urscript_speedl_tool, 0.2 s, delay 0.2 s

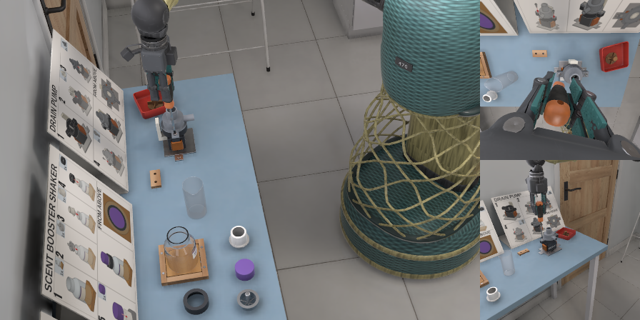R -273 1190 1381, -2 100 -1, 15 1 99, 31. Camera 1433, -4 73 68, 100 6 0

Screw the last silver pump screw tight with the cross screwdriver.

speedl(in_tool([0.000, 0.015, 0.000, -0.01, -0.01, 0.92]), a=5)
rq_move(255)
